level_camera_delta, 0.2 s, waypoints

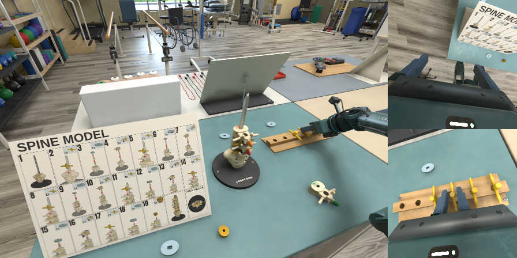R 478 474 609, -22 71 67, 95 0 32, 21. L -387 145 136, 0 100 0, 95 0 31, 110. Base. Head -18 38. Camera 525, 0 62 79, 100 0 0

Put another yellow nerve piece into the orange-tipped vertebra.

R500499500500500500479 B500500500
